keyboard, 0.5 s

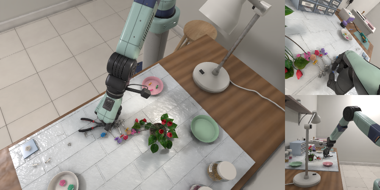R -90 595 205, 0 100 0, -48 0 -88, 1, tips 18 35 107, 19 59 108, 6 43 74, -10 40 66, -21 39 60. Camera 606, 3 88 48, 100 -4 0

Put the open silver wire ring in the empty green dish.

> f8
